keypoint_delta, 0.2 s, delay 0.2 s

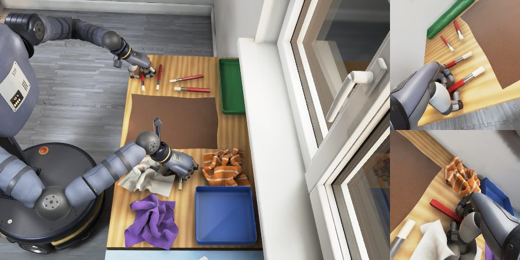R 11 1090 617, 1 100 0, 100 -1 -4, 14, tips 17 26 106, 17 68 107, 6 43 74, -10 40 66, -21 39 60. L -164 1090 1066, 0 100 0, -99 0 -14, 14, tips 17 -26 106, 17 -67 107, 6 -43 74, -10 -40 66, -21 -39 60. Base. Camera 1846, 4 80 59, 100 -5 0

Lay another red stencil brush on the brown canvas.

R500502500509500500492500500t500505500i500492500m500501500r500500500l500500500 L500500500509501501492501498t500495500i501508500m500500500l500500500
